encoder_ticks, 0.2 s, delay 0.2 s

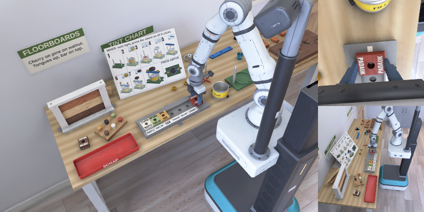R joints -29 23 137 -1 20 119, 372 171 39, 0 0 -100, -100 0 0, 57. Torso joints 523. Base. Camera -484 747 1119, 63 -26 -73, -48 -87 -10
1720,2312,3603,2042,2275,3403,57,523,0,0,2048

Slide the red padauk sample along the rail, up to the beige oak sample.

1675,2325,3574,2043,2290,3447,47,523,0,0,2048
